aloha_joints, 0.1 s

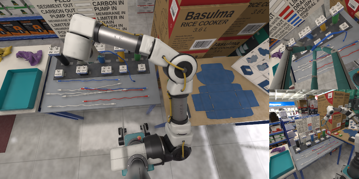R joints 142 5 -98 73 -78 85 45, 612 143 1193, 56 2 -83, -77 -37 -52, 5, tips 0 -14 198, 3 6 199, -5 5 199. Torso joints 241. Base. Camera 157 -12 1737, 35 -6 -93, -16 -99 0
[2.471, 0.083, -1.709, 1.267, -1.369, 1.483, 0.783, 0.03, 0.000, -0.014, 0.198, 0.003, 0.006, 0.199, -0.005, 0.005, 0.199, 0.241, 0.000, 0.000, 0.000]

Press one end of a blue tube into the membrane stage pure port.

[2.449, 0.065, -1.746, 1.320, -1.470, 1.406, 0.714, 0.22, 0.000, 0.013, 0.187, -0.027, -0.016, 0.180, 0.028, -0.016, 0.180, 0.241, 0.000, 0.000, 0.000]
